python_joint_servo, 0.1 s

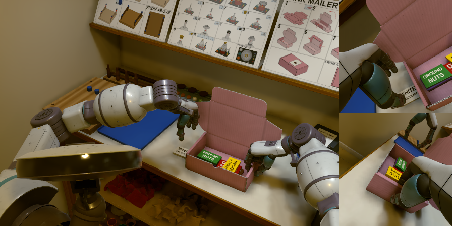R joints 115 46 -75 79 121 -73 -63, 819 -178 868, 0 15 -99, -2 99 15, 0, tips 21 51 154, 24 76 154, 9 56 78. L joints 113 39 -63 108 51 -92 59, 806 109 947, 2 0 -100, -100 -1 -2, 63, tips 22 -17 153, 30 -100 155, 6 -100 155. Torso joints 282. Base. Camera -223 -468 1852, 69 44 -57, 54 -84 0
right.servo_j([2.010, 0.798, -1.305, 1.386, 2.113, -1.267, -1.102])
right.gripper.move(0.000)
right.move_thumb(0.021, 0.051, 0.154)
right.move_index(0.024, 0.076, 0.154)
right.move_middle(0.009, 0.056, 0.078)
left.servo_j([1.968, 0.688, -1.102, 1.888, 0.892, -1.614, 1.029])
left.gripper.move(0.063)
left.move_thumb(0.022, -0.017, 0.153)
left.move_index(0.030, -0.100, 0.155)
left.move_middle(0.006, -0.100, 0.155)
torso.move(0.282)
base.move(0.000, 0.000, 0.000)

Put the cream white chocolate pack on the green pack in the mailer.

right.servo_j([2.009, 0.798, -1.305, 1.386, 2.114, -1.268, -1.102])
right.move_thumb(0.022, 0.058, 0.151)
right.move_index(0.025, 0.069, 0.152)
left.servo_j([1.955, 0.696, -1.104, 1.892, 0.881, -1.607, 1.036])
left.move_thumb(0.022, -0.016, 0.153)
left.move_middle(0.006, -0.100, 0.154)
